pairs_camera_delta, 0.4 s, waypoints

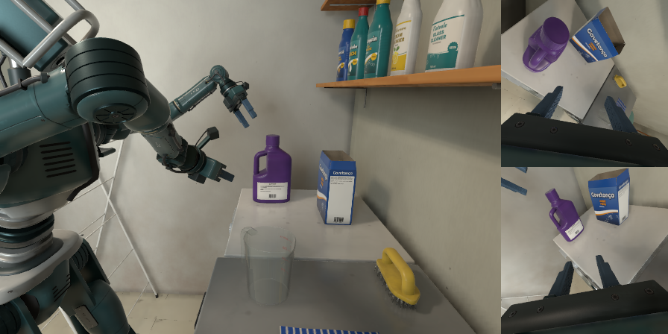R -78 21 828, 47 27 84, 78 31 -54, 42. L -4 -178 1097, 55 83 -6, 32 -28 -91, 78. Camera 474, 0 -97 -26

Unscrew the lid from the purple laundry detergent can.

R: position x=+18 y=+36 z=+51 rotation rx=+8.7 ry=-7.0 rz=-16.3 | L: position x=+64 y=-8 z=+68 rotation rx=+23.7 ry=-12.1 rz=+8.2
